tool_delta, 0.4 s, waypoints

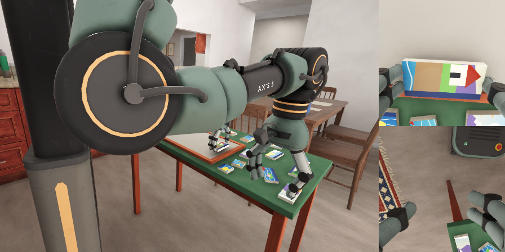R 193 238 363, 0 100 0, -57 0 82, 62, tips 0 -40 146, 12 39 146, -12 39 146. L 164 374 861, 0 100 0, 69 0 72, 92, tips 0 57 145, 12 -53 147, -12 -53 147. Base. Camera 422, 2 32 95, 100 -5 0

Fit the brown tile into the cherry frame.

R501501500500500500501t500500500i500500500m500500500 L498500502500500503485t500490501i500508501m500508501 B500500500
